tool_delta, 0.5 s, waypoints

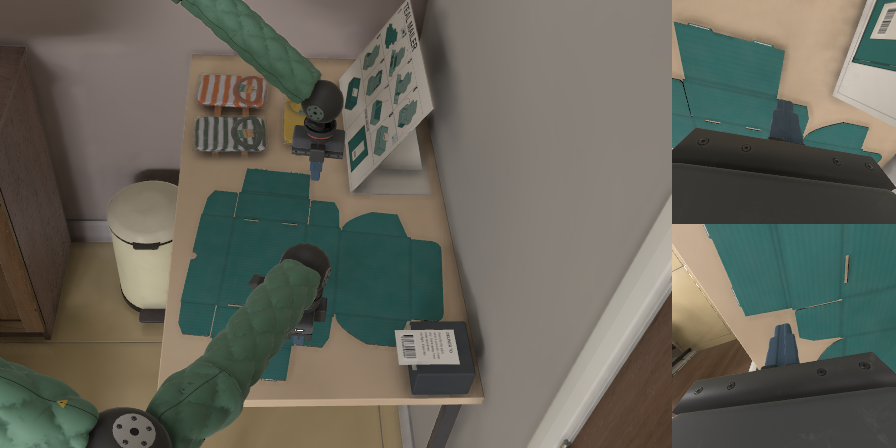R 34 1259 842, 0 100 0, 6 0 100, 0. L 57 1250 1276, -1 100 -1, 100 1 -6, 0. Camera 2097, 6 74 67, 100 -8 0

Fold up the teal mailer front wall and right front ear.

R496500552500500500500 L500509561499500499501
